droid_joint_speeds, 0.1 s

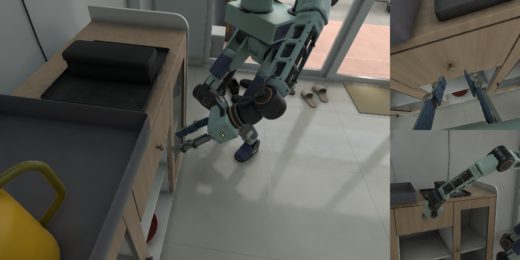R joints -66 81 -42 62 -9 51 106, 617 296 714, 54 -55 -64, -71 -70 0, 50. Torso joints 269. Camera 894 693 1258, -45 -54 -72, -80 60 4

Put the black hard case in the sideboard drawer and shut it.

[-0.01, 0.02, -0.01, 0.00, -0.01, 0.00, 0.02, 0.68, 0.000]
